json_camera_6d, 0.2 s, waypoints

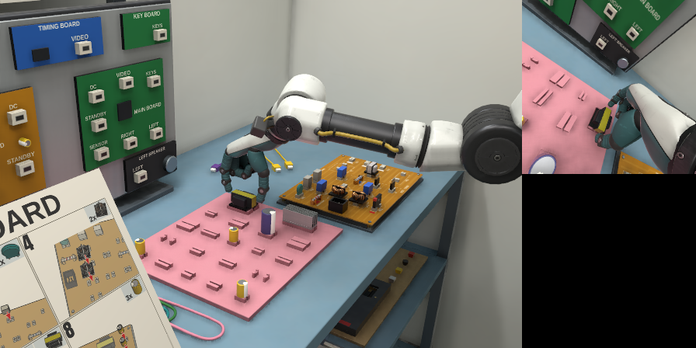R -32 32 1043, -4 92 40, -83 -25 50, 39, tips 15 9 124, 15 84 126, 6 43 74, -10 40 66, -21 39 60. Base. Camera 489, 3 -92 -40
{"arm": {"position": [-0.032, 0.032, 1.043], "rotation": [-0.560, 0.310, -0.768, -0.827, -0.251, 0.502], "gripper": 0.039, "thumb": [0.015, 0.009, 0.124], "index": [0.015, 0.084, 0.126], "middle": [0.006, 0.043, 0.074], "ring": [-0.010, 0.040, 0.066], "little": [-0.021, 0.039, 0.060]}, "base": [0.000, 0.000, 0.000]}

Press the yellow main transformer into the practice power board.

{"arm": {"position": [-0.032, 0.040, 1.046], "rotation": [-0.560, 0.310, -0.768, -0.828, -0.252, 0.502], "gripper": 0.039, "thumb": [0.015, 0.009, 0.124], "index": [0.015, 0.084, 0.125], "middle": [0.006, 0.043, 0.074], "ring": [-0.010, 0.040, 0.066], "little": [-0.021, 0.039, 0.060]}, "base": [0.000, 0.000, 0.000]}
